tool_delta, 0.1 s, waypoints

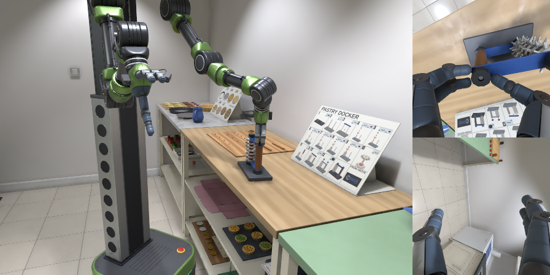R -124 108 674, 40 45 -79, 21 -89 -40, 126, tips 0 -75 146, 12 74 147, -12 74 147. L 220 333 1131, 0 100 0, 18 0 98, 28, tips 0 23 129, 12 -22 131, -12 -22 131. Base. Camera 482, 0 26 96, 100 -1 0

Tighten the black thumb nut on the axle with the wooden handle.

R500500499500500500500i500500500m500500500 L501500500500500500501t500500500i500501500m500501500 B500500500
